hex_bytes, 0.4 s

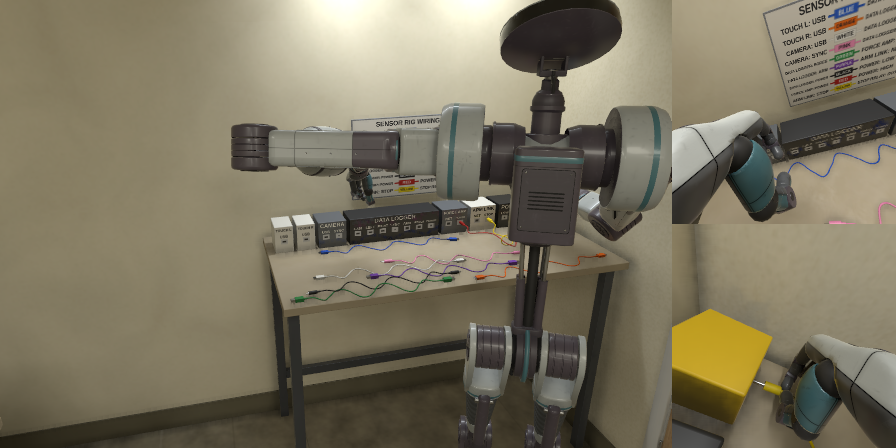R 844 777 2029, -1 99 13, 99 -1 15, 0, tips 23 46 134, 28 65 136, 9 56 80. L 91 600 1762, 23 97 10, 40 0 -92, 11, tips 24 -36 134, 26 -81 135, 8 -54 93. Base. Camera 817, -1 36 93, 100 2 0

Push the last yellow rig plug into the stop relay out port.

8907F1815800800800FF880781F7F480C7DB7ED800800800800800800800800800E7D8008008008008008008008008007FE8007FE
